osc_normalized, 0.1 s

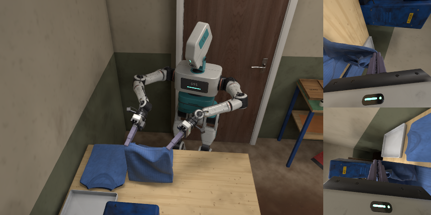R 819 -206 313, 91 -7 -40, -41 -11 -91, 4. L 764 25 311, 86 -39 -34, 41 11 91, 3. Base. Camera 1670 354 1387, -72 -29 -63, -35 93 -3

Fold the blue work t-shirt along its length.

[0.004, 0.002, 0.000, 0.000, 0.000, 0.000, 0.97, 0.005, 0.002, -0.002, 0.000, 0.000, 0.000, 1.00, 0.000, 0.000, 0.000]
